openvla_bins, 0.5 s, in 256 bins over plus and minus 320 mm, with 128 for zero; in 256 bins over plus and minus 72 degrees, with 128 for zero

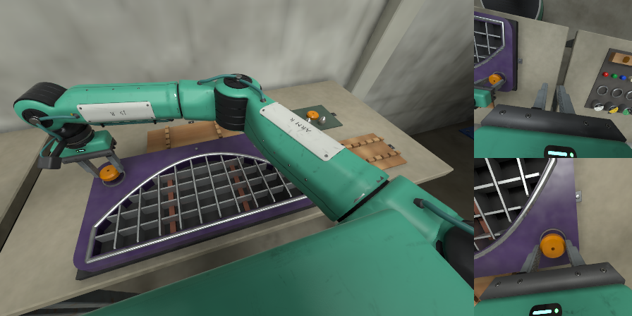R -370 35 500, -1 66 76, -96 21 -20, 51. L -564 52 259, 0 64 77, -95 23 -19, 22. Base. Head -17 50. Camera 1341, 0 -64 -77

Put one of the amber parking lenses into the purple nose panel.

128 132 133 128 128 128 98 128 128 128 128 128 128 52 128 128 128 128 128
